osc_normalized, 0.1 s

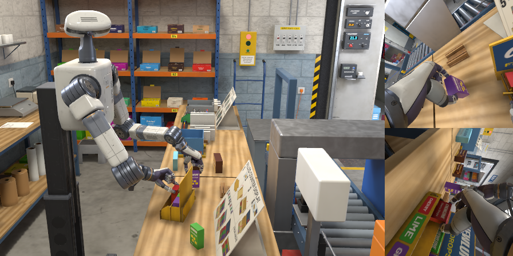R 407 49 84, 83 -20 -53, 23 97 0, 36, tips 15 12 124, 15 80 125, 6 45 62, -10 43 56, -22 41 51. L 496 190 109, -1 3 -100, -99 -13 0, 33, tips 15 -14 124, 15 -79 125, 6 -44 67, -10 -40 59, -21 -40 54. Base. Camera 500 -1611 890, -1 96 -29, 100 1 1

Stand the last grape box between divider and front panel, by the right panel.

[-0.008, 0.008, 0.018, 0.000, 0.000, 0.000, 0.14, 0.000, -0.017, 0.000, 0.000, 0.016, 0.000, 0.000, 0.000, 0.000, 0.000, 0.000, 0.000, 0.000, 0.000, 0.000, -0.045, -0.020, 0.081, 0.000, -0.002, -0.130, 0.63, 0.000, 0.000, 0.000, 0.000, 0.000, 0.000, 0.000, 0.000, 0.000, 0.000, 0.000, 0.000, 0.000, 0.000, 0.000, 0.000, 0.000, 0.000]
